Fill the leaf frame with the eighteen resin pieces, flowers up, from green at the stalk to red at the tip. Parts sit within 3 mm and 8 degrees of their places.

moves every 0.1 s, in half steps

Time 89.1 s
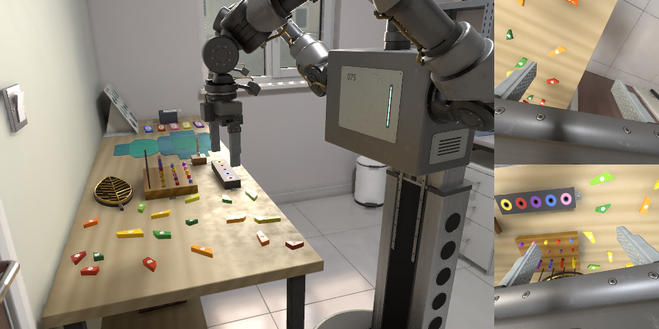C519 R477566550500600500541500409110e512473597 L486567441500600500541500409110e547470420

hold
L509500492500498500500
L524502479500492500500
L549506454500484500500
L575510430500476500500
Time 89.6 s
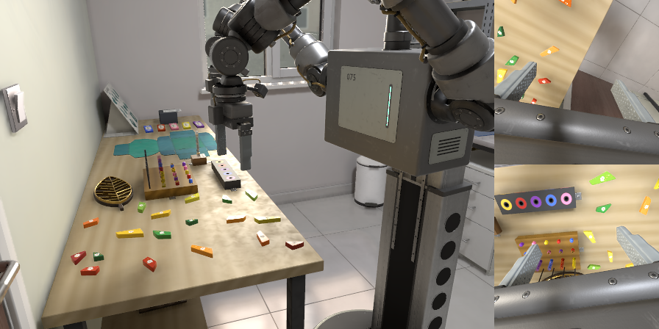C519 R477566550500600500541500409110e512473597 L493568434500600500548500412110e549468416

L594512413500472500500e553480396
L599512407500470500500e554500370
L602514406500468500500e558518356
L599514407501468498500e565530360
L598514409501470498500e571538368
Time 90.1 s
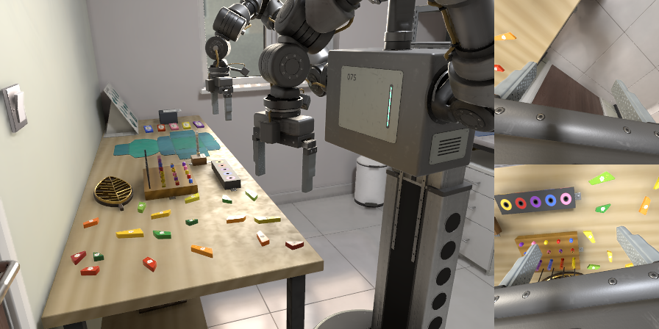C519 R477566549500600500541500409110e512473597 L518571411500600501570501428110e564469383

L601514408498470499500e579546375
L602514406498468499500e589548385
L602514406499468497500e597556395
L596514412499470497500e600552410
L589512417498472499500e601542433
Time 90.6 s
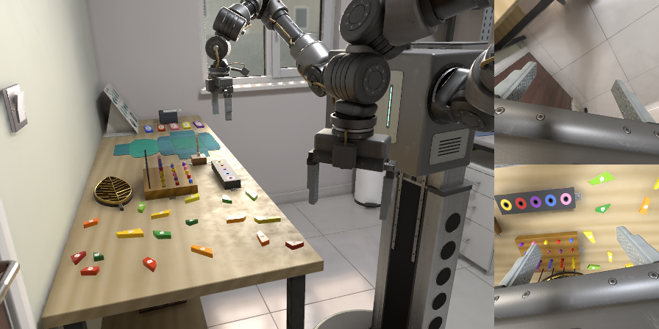C519 R477566549500600500541500409110e512473597 L543575387500600500586501450110e587482354

L569508436498478499500e585526457
L547506458501484498500e559518474
L524502479e529508489
Le509504496
L501500498498500499500
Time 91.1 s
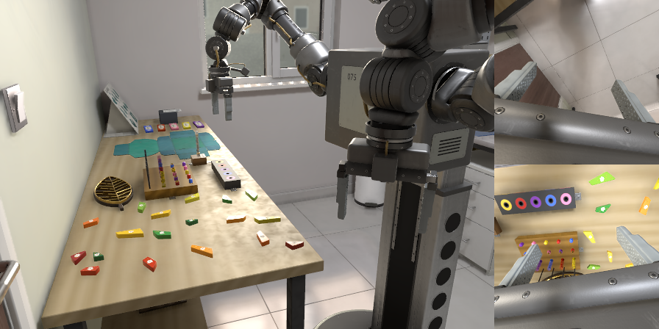C519 R477566550500600500541500409110e512473597 L551576379500600501591501458110e601487347

hold
hold
hold
B500500504
B500500510
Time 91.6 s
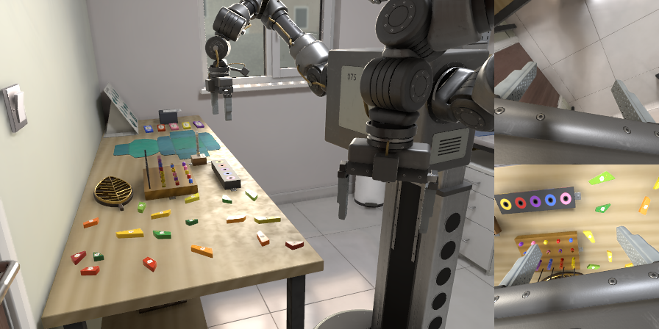C519 R477566549500600500542500409110e512473597 L552576379500600500591500459110e601487347

B500500518
B500500525
R502498497 B500500532
B500500538
L503500499 B500500544
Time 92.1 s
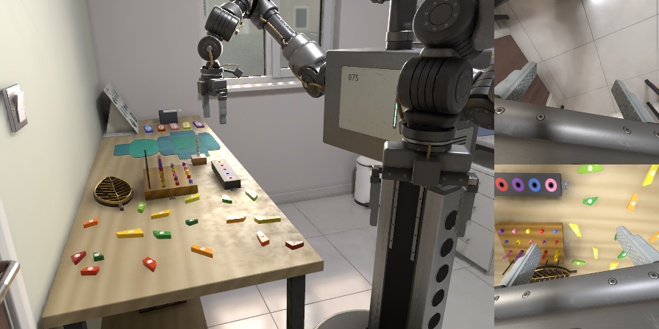C519 R472566534500600500551500414110e503473587 L565576373500600500595500469110e615487347

B500500550
R500500500 B500500556
R499500497 B500500562
B500500566
L501500498500498500500 B500500571
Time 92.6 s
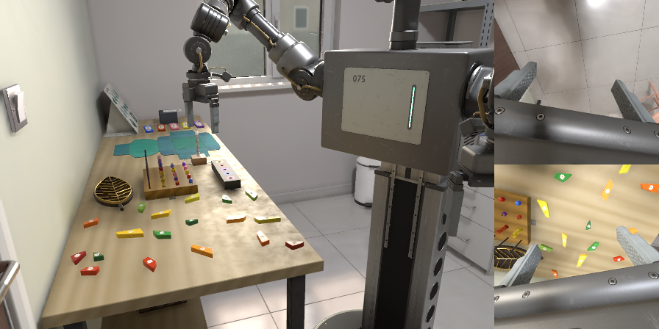C519 R466566503500600500569500428110e485473563 L593576368500600500600500491110e646487353

B500500574
L502500501 B500500577
B500500580
B500500582
B500500585
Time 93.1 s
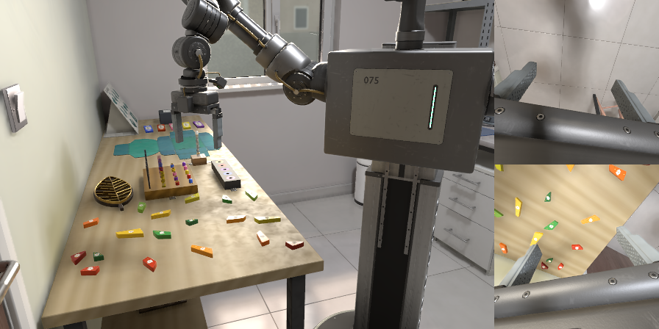C519 R469566463500600500587500451110e470473526 L630576369500600500598500521110e685487370

B500500587
L502500501 B500500588
B500500588
B500500587
B500500585
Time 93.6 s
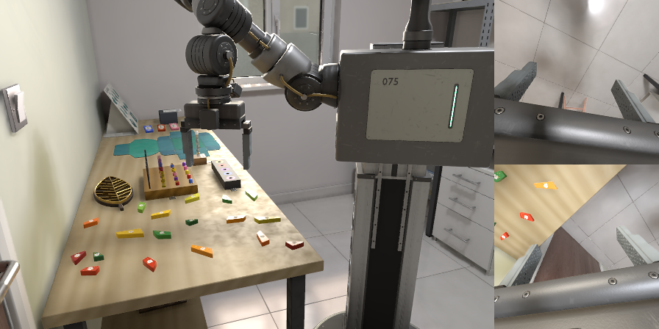C519 R486566421500600500598500481110e467473482 L668576384500600500586500550110e720487402

B500500584
B500500583
B500500579
B500500575
B500500571
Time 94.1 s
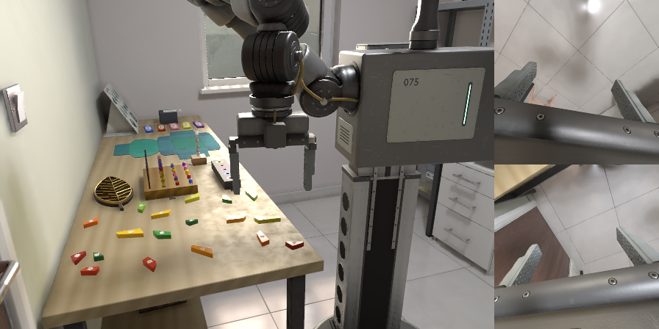C519 R512566390500600500600500510110e476473441 L697576407500600500568500573110e742487440

B500500567
B500500562
L498500499 B500500558
B500500552
R499500502 B500500546
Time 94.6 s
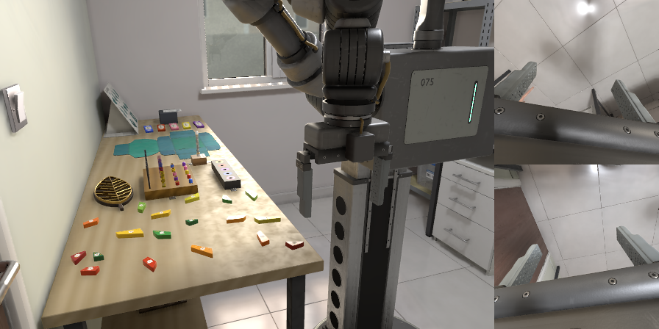C519 R536566372500600500595500531110e491473414 L713576428500600500551500586110e750487472

B500500540
R497500501 B500500534
B500500527
B500500520
L499500497 B500500513
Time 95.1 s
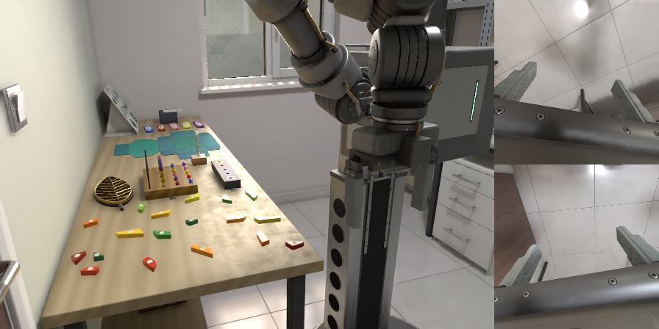C519 R549566366500600500591500541110e501473401 L720576440500600500541500591110e752487489

R497500501 L498498496500502500500
B497500500
B491500496
B483500493
L499498506 B475500489
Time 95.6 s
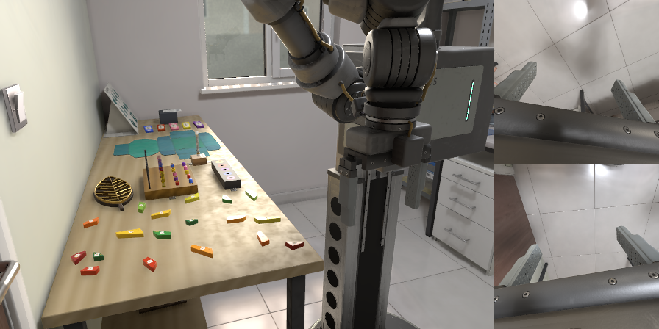C519 R546566370500600500592500540110e500473405 L717576443500600500543500590110e750487492

B467500486
B459501483
B453501481
B447501480
R498498503 B442501479
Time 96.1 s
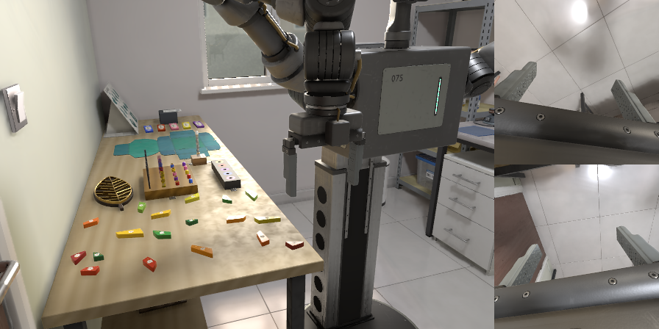C519 R529566396500600500594500534110e486473431 L704576458500600500549500587110e741487503

B437501475
R498498503 L499500502 B433502473
B430502472
B428502472
B428502473
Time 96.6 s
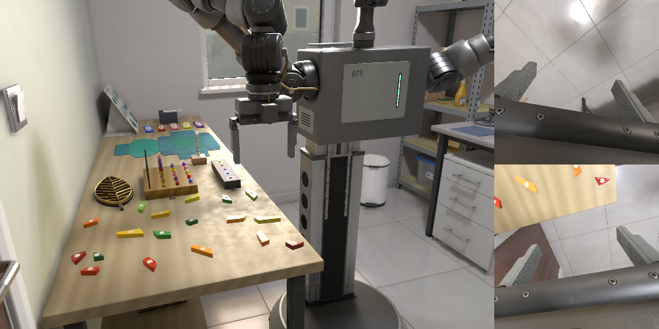C519 R505566439500600500597500524110e467473477 L686576482500600500557500582110e728487523

L502500501 B427502472
B427502472
B429502473
B431502473
B434502474
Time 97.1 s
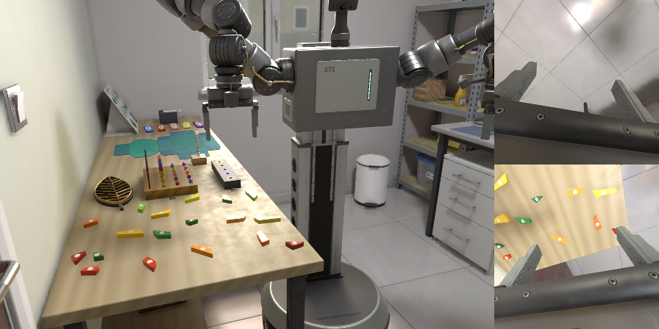C519 R488566480500600500599500515110e452473527 L672576506500600500565500576110e717487545

B438502476
B443501479
B448501482
R504500498 L503502499 B455501483
B462501484
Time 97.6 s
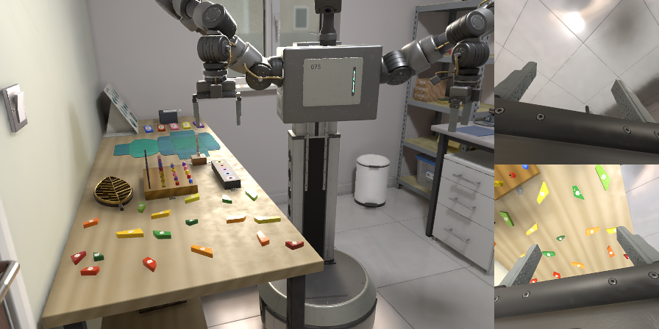C519 R476566520500600500600500507110e444473566 L662576530500600500571500570110e710487563

L501500498 B469501488
R500502496 B476501492
B484500495
B493500498
hold
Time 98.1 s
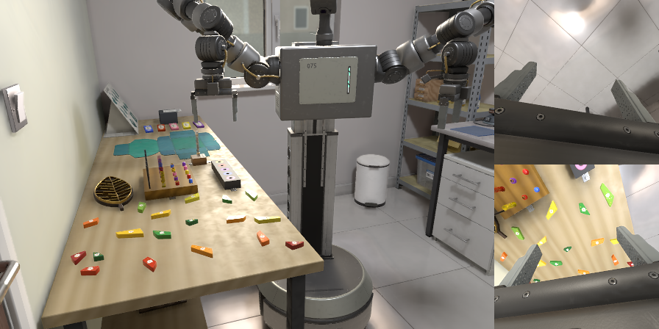C519 R474566531500600500600500505110e442473581 L660575537500600500572500569110e708487571

hold
hold
hold
hold
hold
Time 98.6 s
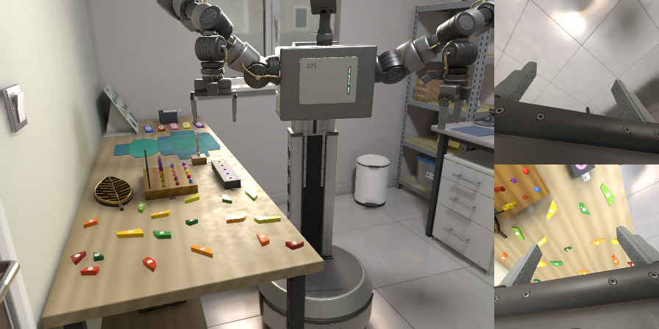C519 R473566531500600500600500504110e442473581 L659576537500600500573500569110e707487570

hold
hold
hold
R497498501498502499500
R491496499498504499500
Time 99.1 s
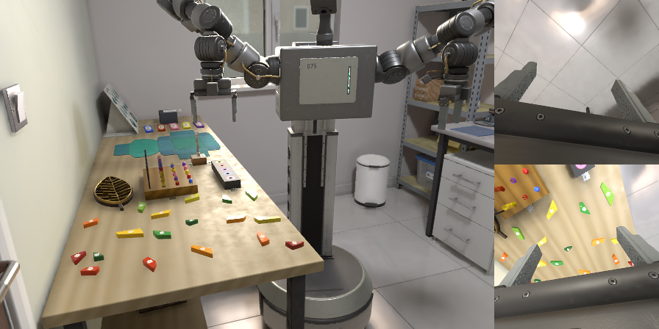C519 R473566531500600499600500503110e442473581 L659576536500600500573500569110e707487570

R486496501497506498500
R481494501495506497500e487506523
R477494500494508494500e483506529
R470492499494512494500e481510533
R467494502492514493500e476516537
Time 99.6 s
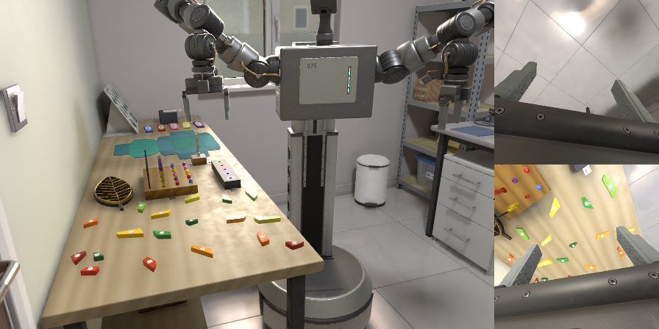C519 R467564531504600495600496495110e438475587 L659576536500600500573500569110e707487570

R464496502492514493500e472520544
R461496503492514491500e469526547
R461498503491516488500e468532548
R461502503491516488500e465536549
R463506504490516485500e465544549
